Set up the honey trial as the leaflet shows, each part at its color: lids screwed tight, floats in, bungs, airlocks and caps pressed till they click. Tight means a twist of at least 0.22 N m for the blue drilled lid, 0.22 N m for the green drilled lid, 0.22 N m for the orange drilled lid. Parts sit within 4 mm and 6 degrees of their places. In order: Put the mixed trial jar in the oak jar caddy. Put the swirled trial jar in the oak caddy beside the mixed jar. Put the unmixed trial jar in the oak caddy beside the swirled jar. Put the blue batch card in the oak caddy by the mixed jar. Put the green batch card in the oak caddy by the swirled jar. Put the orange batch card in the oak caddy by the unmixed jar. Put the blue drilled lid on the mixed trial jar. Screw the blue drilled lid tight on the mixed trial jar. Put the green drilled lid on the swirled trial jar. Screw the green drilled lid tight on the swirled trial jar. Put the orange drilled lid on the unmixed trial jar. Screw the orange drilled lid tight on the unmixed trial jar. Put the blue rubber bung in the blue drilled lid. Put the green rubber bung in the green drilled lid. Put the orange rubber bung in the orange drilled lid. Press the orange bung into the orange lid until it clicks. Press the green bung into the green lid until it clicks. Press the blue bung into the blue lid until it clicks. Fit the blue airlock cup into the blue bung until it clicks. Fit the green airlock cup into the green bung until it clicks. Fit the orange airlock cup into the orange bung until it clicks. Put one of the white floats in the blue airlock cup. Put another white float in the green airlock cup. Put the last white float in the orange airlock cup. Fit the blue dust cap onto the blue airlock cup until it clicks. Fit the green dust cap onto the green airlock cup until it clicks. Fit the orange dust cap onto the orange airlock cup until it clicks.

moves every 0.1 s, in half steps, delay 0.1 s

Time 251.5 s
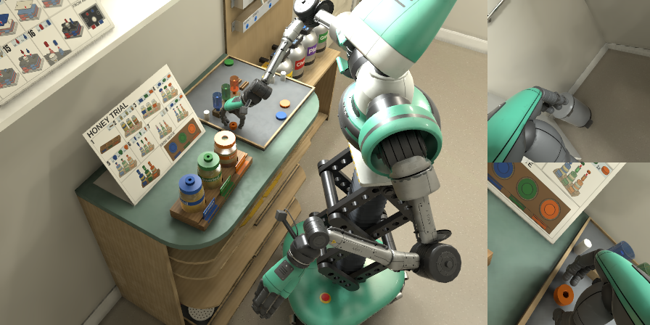C548 R487812581500600500410500543042t515518624i523575625m506575625r490540566l479539560e555718627 L516777390500600500579500561096t515512623i521394624m504394625r488393622l472396602e616759402

Rt500505500i500495500m500494500
Rt500511500i500489500m500489500
Rt500511500i500488500m500488500
Rt500510500i500488500m500488500
Rt500500499i500499500m500499500
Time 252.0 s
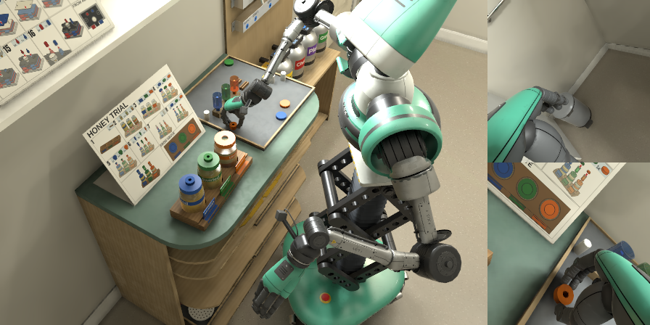C548 R487812581500600500410500543025t515526625i524566626m506566626r490540566l479539560e555718627 L516777390500600500579500561096t515512623i521394624m504394625r488393622l472396602e616759402

Rt500506498i499499499m500499498r500500499l500500499
Rt501513496i499498498m500497497r500500497l501500497
Rt501514496i499495498m500495497
Rt501513497i499493498m500493498r500500497l501501497
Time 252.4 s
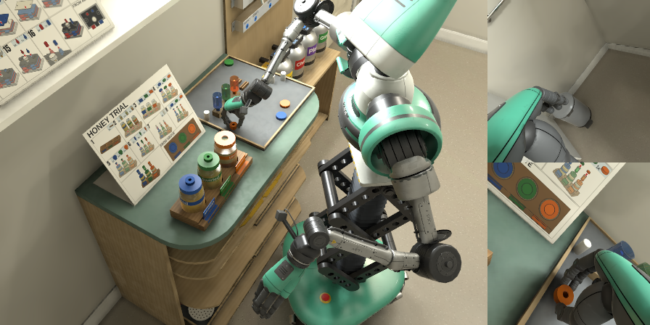C548 R487812581500600500410500543023t515528624i523566625m506566625r491540564l479539558e555718627 L516778390500600500579500561096t515512623i521394624m504394625r488393622l472396602e616759402

Rr500500497l501501497
hold
Rr499500497l500500498
hold
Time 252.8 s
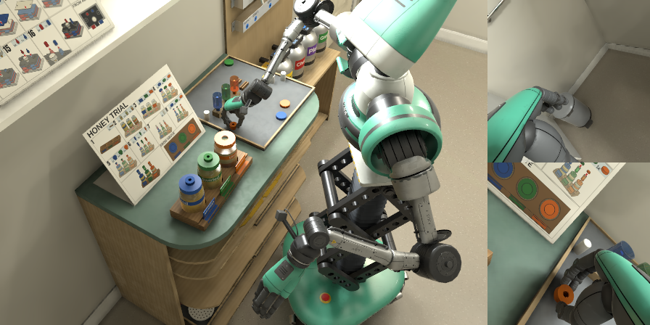C548 R487812581500600500410500543021t515528624i523565625m506565625r490540560l479540554e555718627 L516778390500600500579500561096t515512623i521394624m504394625r488393622l472396602e616759402

R499486498r500500497l500500498
R499462496
R498436486500494500500
R496418471500484500500t502512497r500501499l500501499
